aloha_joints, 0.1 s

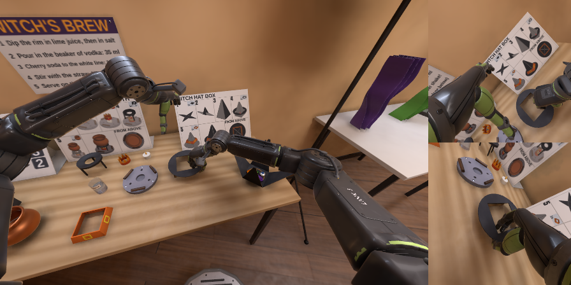R joints 72 17 -84 79 70 -50 7, 536 50 46, -2 1 -100, 56 83 0, 27, tips 15 26 124, 23 68 125, 6 68 125, -10 43 56, -22 42 52. L joints 94 39 -73 103 61 -81 53, 561 125 301, 14 -3 -99, -98 16 -15, 96, tips 13 34 109, 19 -125 110, 4 -124 111, -13 -121 110, -31 -115 94. Torso joints 451. Base. Head -3 41. Camera 109 -3 578, 75 -4 -66, -5 -100 0
[1.649, 0.686, -1.275, 1.796, 1.073, -1.407, 0.922, 1.00, 0.013, 0.034, 0.109, 0.019, -0.125, 0.110, 0.004, -0.124, 0.111, -0.013, -0.121, 0.110, -0.031, -0.115, 0.094, 1.254, 0.301, -1.472, 1.379, 1.223, -0.873, 0.119, 0.28, 0.015, 0.026, 0.124, 0.023, 0.068, 0.125, 0.006, 0.068, 0.125, -0.010, 0.043, 0.056, -0.022, 0.042, 0.052, 0.451, 0.000, 0.000, 0.000, -0.049, 0.721]

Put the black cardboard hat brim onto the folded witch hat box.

[1.649, 0.686, -1.275, 1.796, 1.073, -1.407, 0.923, 1.00, 0.015, 0.036, 0.107, 0.021, -0.130, 0.107, 0.004, -0.131, 0.108, -0.012, -0.131, 0.105, -0.031, -0.124, 0.085, 1.254, 0.302, -1.472, 1.379, 1.223, -0.873, 0.119, 0.13, 0.016, 0.034, 0.122, 0.023, 0.064, 0.124, 0.007, 0.065, 0.124, -0.011, 0.042, 0.057, -0.021, 0.041, 0.052, 0.451, 0.000, 0.000, 0.000, -0.049, 0.721]
